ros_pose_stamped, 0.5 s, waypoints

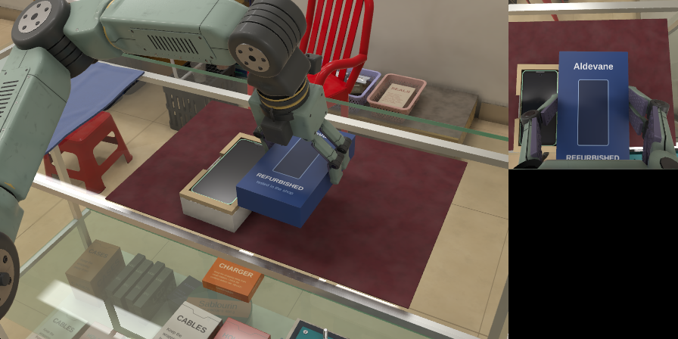R 622 -263 997, 35 -1 -94, -3 -100 0, 99. Camera 29 -542 1498, 67 41 -62, 48 -87 -6
pose: {position: {x: 0.6220, y: -0.2627, z: 0.9966}, orientation: {x: 0.984, y: -0.014, z: 0.178, w: 0.003}}
gripper: {position: 0.0987}

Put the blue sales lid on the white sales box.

pose: {position: {x: 0.6269, y: -0.1627, z: 0.9916}, orientation: {x: 0.986, y: -0.006, z: 0.161, w: 0.028}}
gripper: {position: 0.0974}
